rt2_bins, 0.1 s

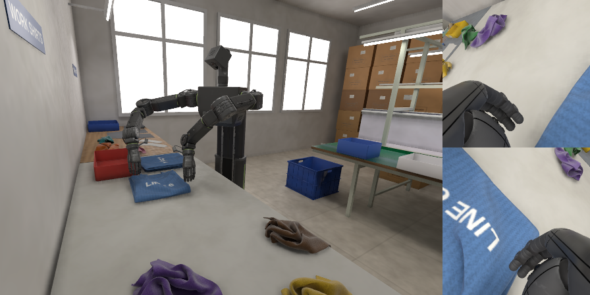R 489 -295 101, -11 -16 -98, 58 79 -19, 37, tips 13 15 105, 18 64 105, 4 64 105, -10 65 102, -24 66 92. L 419 -28 86, -2 -2 -100, -83 -55 3, 33, tips 13 -17 104, 18 -63 105, 4 -64 105, -11 -65 102, -24 -67 92. Base. Camera 1290 575 514, -88 -41 -24, -43 90 3

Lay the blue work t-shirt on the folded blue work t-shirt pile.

0 137 140 125 129 128 127 141 128 128 128 128 128 128 128 128 128 128 127 128 128 128 128 129 128 125 127 129 135 144 128 128 128 128 128 128 128 128 128 128 128 128 128 128 128 128 128 128
